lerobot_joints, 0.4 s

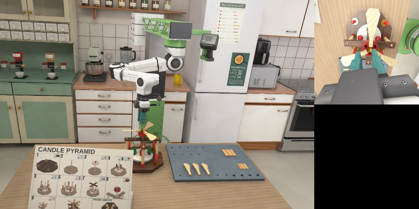R joints 98 80 -91 131 79 -97 120, 646 -289 269, 0 -5 -100, -100 -3 0, 26. Torso joints 529. Base. Camera 1811 -602 834, -88 30 -36, 30 95 6
{"j1.pos": 98.3, "j2.pos": 80.1, "j3.pos": -91.5, "j4.pos": 130.8, "j5.pos": 79.1, "j6.pos": -96.8, "j7.pos": 120.1, "grip.pos": 28, "t1.pos": 529.3, "forward.pos": 0.0, "left.pos": 0.0, "turn_left.pos": 0.0}

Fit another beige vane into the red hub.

{"j1.pos": 95.2, "j2.pos": 81.3, "j3.pos": -92.4, "j4.pos": 131.0, "j5.pos": 77.5, "j6.pos": -95.3, "j7.pos": 105.8, "grip.pos": 27, "t1.pos": 528.4, "forward.pos": 0.2, "left.pos": -0.1, "turn_left.pos": 0.0}
